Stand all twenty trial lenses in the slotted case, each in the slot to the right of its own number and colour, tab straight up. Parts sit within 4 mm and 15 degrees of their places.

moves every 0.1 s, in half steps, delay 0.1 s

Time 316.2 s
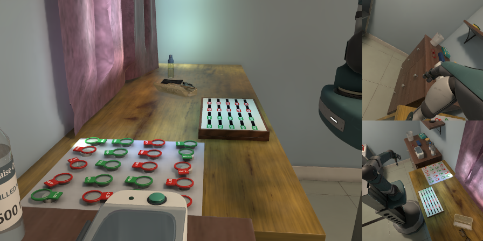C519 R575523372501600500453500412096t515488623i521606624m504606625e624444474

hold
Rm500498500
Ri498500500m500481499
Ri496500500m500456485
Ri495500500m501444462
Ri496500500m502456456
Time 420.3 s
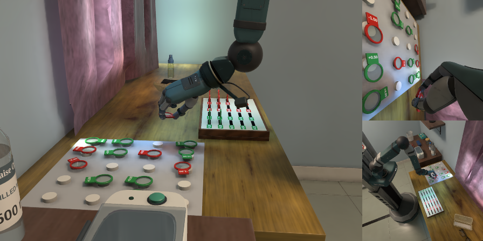C519 R494564451469580551407486465008t515530624i516563626m507544567e552439432

R552480585453558516500m500500497
R552488585454558519500m500501498
R552496585455558522500m500501498
R557500584455558522500
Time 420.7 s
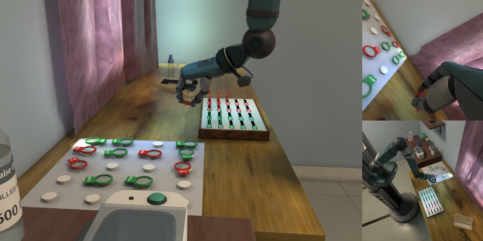C519 R506561467475592531406469515008t515530624i516562626m507544564e559433443

R557500584456556524500
R557500583459556528500
R557502583459556528500
R557502583460556530500
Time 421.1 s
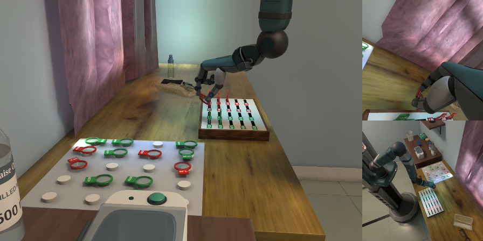C519 R518561484466593513430466563008t515530624i516562626m507545563e565434455

R560500582461556533500
R563502581463556534500
R563504581464556537500
R562508582467556540500
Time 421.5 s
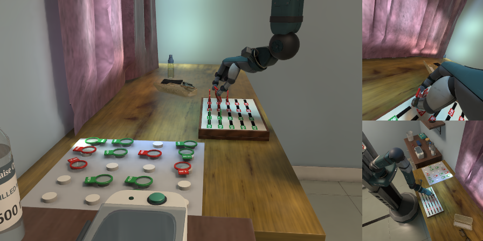C519 R530561501447584505472477593008t515530624i516562626m507545563e572437467

R561514580469554539500
R546524558476538529500
R526532531488522517500
R511524514
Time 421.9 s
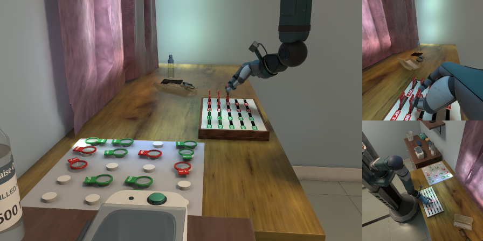C519 R539564515429570510509494599008t515530624i516562626m507545563e578442477

R506508505500502500500
R504500502
hold
hold
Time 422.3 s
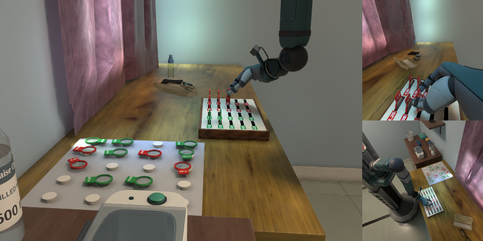C519 R540567516429569511511495599008t515530624i516562626m507545563e579446479

R500504500
R500510500
R499518502
R500524500
R502522501
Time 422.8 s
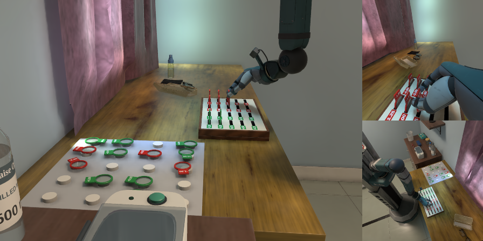C519 R540569516429569511511495599008t515530624i516562626m507545563e578448479

R500516500t501510497i501490497
R500510500t500504499i500496499
Rt500499500i500501500
Rt500497500i500503500
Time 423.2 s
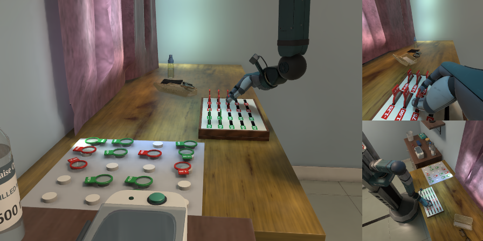C519 R540573516429569511511495599009t515530624i515562626m507545563e577452480

Rt500495500i500505500
Rt500493500i500507500m500500503
Rt500496500i500505500m500499504
Rt500499500m499500507
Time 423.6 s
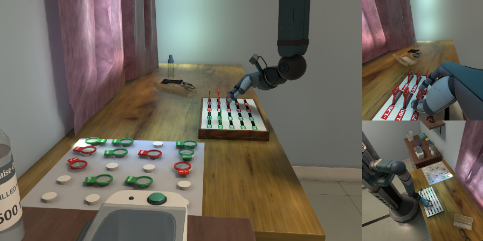C519 R540573516429569511511495599016t515525625i515567626m507544563e577452481

Ri500500499m499500506
Rm500500506
Rm500500502
Rm500500502
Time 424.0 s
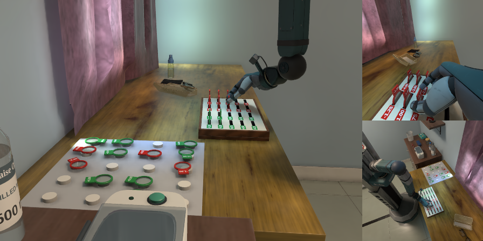C519 R540573516429569511511495599018t515524625i515570625m506544571e577452481

Rm500500502
hold
R500494500m500500502
R500486500
R501472498
R499462497t500496500i500504500
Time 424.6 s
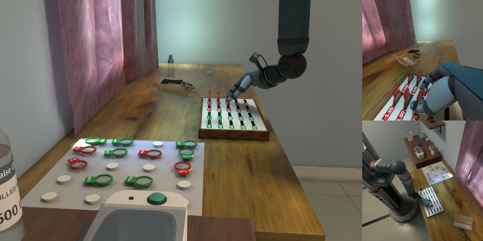C519 R540571516429569511511495599018t515524625i515570625m506544574e578450480

R480464480498494499500
R456474456495488498500
R435484436493482497500
R421492421492476494500
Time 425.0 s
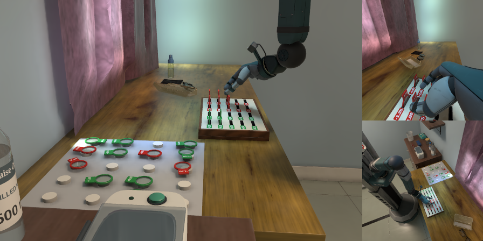C519 R536564511429570507507497600023t515521625i515574625m506544574e577442475

R413498415492474492500
R412500413492474492500
R412498413494474495500
R410498412494474493500
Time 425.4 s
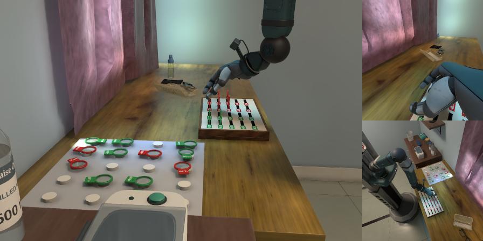C519 R518563493433573489488503599024t515520625i515574625m506544574e568439464

R411500410492474492500
R411498410492476492500
R411498410494476493500
R413498411495476491500
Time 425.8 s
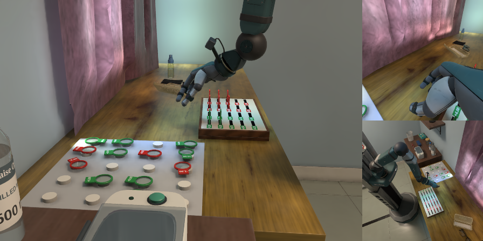C519 R499563474441576474469509595024t515520625i515574625m506544574e560437451

R413500411495478491500
R413500411495478491500
R413500411495480491500
R413500411497480492500
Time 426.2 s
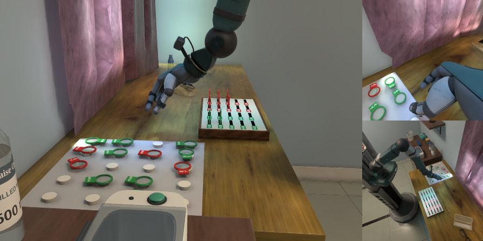C519 R480563454451579462454515588024t515520625i515574625m506544574e554439439

R417514417497482492500
R426532425497486492500
R452544450498490495500
R482546481
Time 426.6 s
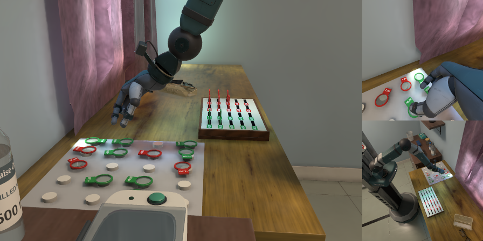C519 R462567436463580454444520581024t515520625i515574625m506544574e547447430

R499530497
hold
R502502501
hold
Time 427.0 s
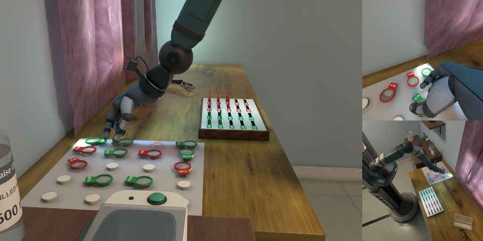C519 R460573433464581453443521580024t515520625i515574625m506544574e545453428

R501502503
R501516503
R500534500
R500536500
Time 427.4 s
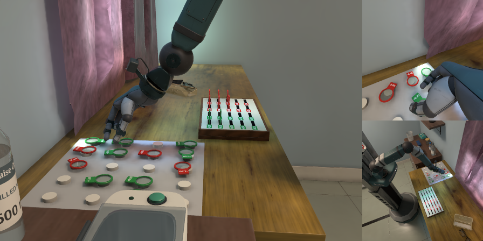C519 R460575434464581453443521580024t515520625i515574625m506544574e545454429

R500528500501500503500
R505520494506494520500
R508516482517488540500
R506506481533468515500
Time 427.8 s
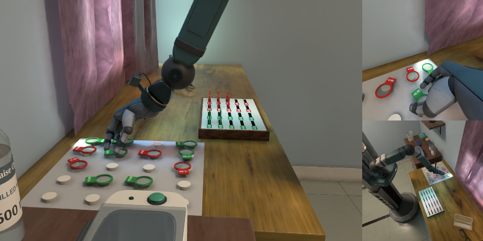C519 R460582433460579454441515579024t515520625i515574625m506544574e543461429

R499496487550446472500
R496492489559432456500
R499494493560424463500
R501496494559422476500
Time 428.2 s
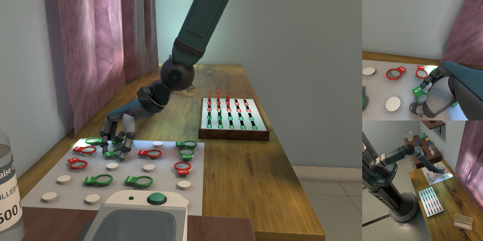C519 R461582430482594471415500553024t515520625i515574625m506544574e543459427

R501498494558420489500
R503500493556424497500
R506500492553428504500
R509500491551436509500
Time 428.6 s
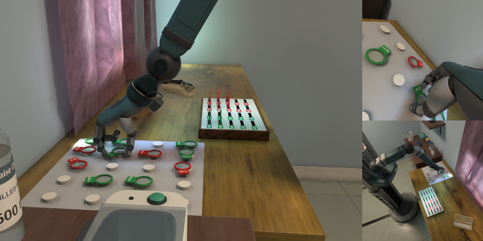C519 R462582431499599511400500496024t515520625i515574625m506544574e543459424

R513502490548442515500
R513506490547448521500
R514508493547454527500t500503500i499498500
R518506495537466525500i499496500
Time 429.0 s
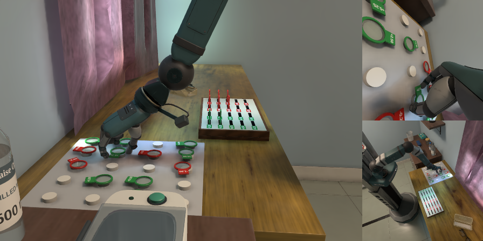C519 R463582430476588542412499453024t515520625i515574625m506544574e543458421

R522502495523480517500i500496500
R519496497509490489500t501505499
R513490501502496457500t500501500
R504488500497500453500t500504500i500497500
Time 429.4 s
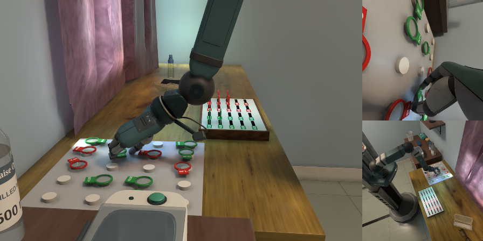C519 R467582429461576553422504438019t515524624i515571625m506544574e543458420

R495492496498502466500t500506499i500494499m500500497
R493498497497500481500t500499500i500500501m499500500
Ri500502500m500500501
Rm500500502
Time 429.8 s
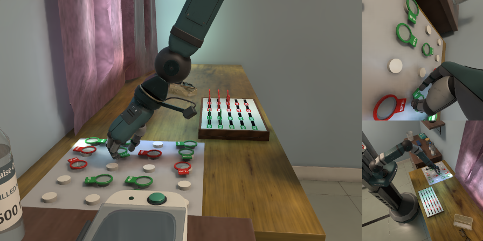C519 R467581429482584551426523437012t515528624i515567625m506544572e544455420

hold
R500500500499500502500
R502508501500500529500
R504516502503500563500t500502500
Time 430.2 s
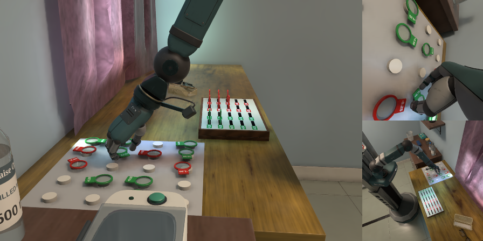C519 R467581429480583551425520437018t515524624i515570625m506544574e544455420

R508514501503500558500t500506500i500496500
R506504501500500529500
Rt500505500
Rt500504500i499496500
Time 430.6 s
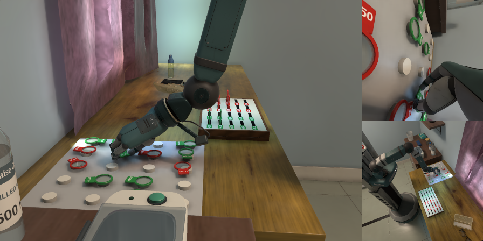C519 R467583429455572553422497438012t515529624i516567625m506544574e542460420

Rt500504500i500496500
Rt500504500i500496500
Rt500503499i500498499
Rt501506498i501494498m500500498
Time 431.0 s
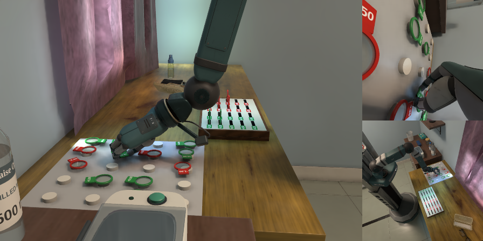C519 R467583429455572553422497438009t515531625i515565626m506544574e542460420

Rt501510497i501491497m500500497
hold
R500492500t501510497i501491498m500500497
R500482500m500500497
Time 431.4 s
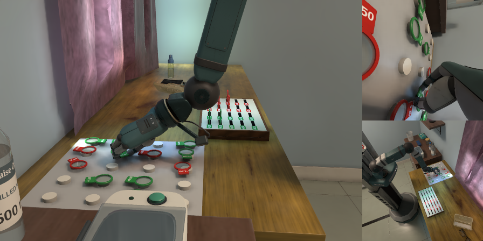C519 R467583429455572553422497438007t515532624i515565625m506544572e542460420

R503448503498502499500m500500497
R508404508494506499500m500500497
R523394521480518500500
R546414540461536498500i502490497m500500497
